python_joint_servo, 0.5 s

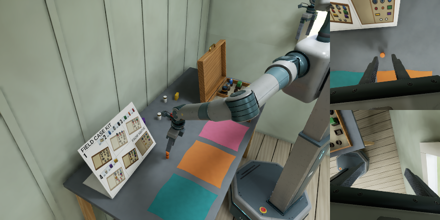R joints 148 88 -124 112 -79 111 -155, 404 -564 402, 0 0 -100, 0 -100 0, 128. L joints 73 106 -106 103 80 -46 31, 310 735 90, 18 10 -98, 51 -86 1, 42. Torso joints 795. Base. Camera -423 1299 1045, 64 -47 -61, -59 -81 0
right.servo_j([2.575, 1.542, -2.163, 1.952, -1.384, 1.942, -2.705])
right.gripper.move(0.128)
left.servo_j([1.267, 1.855, -1.849, 1.795, 1.403, -0.807, 0.549])
left.gripper.move(0.042)
torso.move(0.795)
base.move(0.000, 0.000, 0.000)

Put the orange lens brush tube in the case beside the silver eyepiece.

left.servo_j([1.259, 1.842, -1.867, 1.759, 1.416, -0.776, 0.525])
